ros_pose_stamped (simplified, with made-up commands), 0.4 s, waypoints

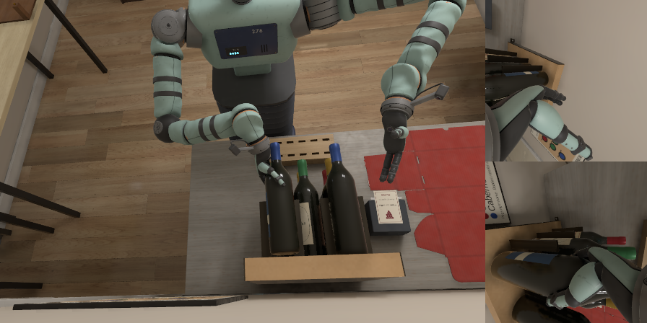R 543 68 346, 82 57 -5, 6 -16 -98, 66, tips 12 5 105, 18 85 104, 3 83 105. L 562 289 558, 71 -46 53, -60 0 80, 81, tips 12 11 103, 18 -89 104, 3 -89 106. Base. Camera 799 60 1140, -39 -10 -91, 2 99 -12
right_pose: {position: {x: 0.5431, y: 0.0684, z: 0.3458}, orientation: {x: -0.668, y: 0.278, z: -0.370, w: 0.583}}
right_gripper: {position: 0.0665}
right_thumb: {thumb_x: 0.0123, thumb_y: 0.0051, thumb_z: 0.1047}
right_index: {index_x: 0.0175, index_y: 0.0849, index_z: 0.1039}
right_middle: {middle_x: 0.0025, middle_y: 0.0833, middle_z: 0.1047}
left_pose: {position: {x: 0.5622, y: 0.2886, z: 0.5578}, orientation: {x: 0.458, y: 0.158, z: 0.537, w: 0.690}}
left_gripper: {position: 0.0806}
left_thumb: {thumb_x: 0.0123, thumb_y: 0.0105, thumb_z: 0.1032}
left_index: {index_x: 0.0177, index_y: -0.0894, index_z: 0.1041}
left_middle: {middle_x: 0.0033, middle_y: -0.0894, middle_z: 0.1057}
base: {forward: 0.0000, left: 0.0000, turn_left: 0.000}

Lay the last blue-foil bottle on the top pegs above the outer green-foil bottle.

right_pose: {position: {x: 0.5561, y: 0.0670, z: 0.3389}, orientation: {x: -0.663, y: 0.272, z: -0.377, w: 0.587}}
right_gripper: {position: 0.0534}
right_thumb: {thumb_x: 0.0118, thumb_y: 0.0084, thumb_z: 0.1046}
right_index: {index_x: 0.0175, index_y: 0.0819, index_z: 0.1044}
right_middle: {middle_x: 0.0030, middle_y: 0.0818, middle_z: 0.1047}
left_pose: {position: {x: 0.5590, y: 0.2881, z: 0.5597}, orientation: {x: 0.458, y: 0.157, z: 0.537, w: 0.691}}
left_thumb: {thumb_x: 0.0125, thumb_y: 0.0101, thumb_z: 0.1033}
left_index: {index_x: 0.0172, index_y: -0.0887, index_z: 0.1042}
left_middle: {middle_x: 0.0033, middle_y: -0.0896, middle_z: 0.1057}
base: {forward: 0.0000, left: -0.0010, turn_left: 0.000}
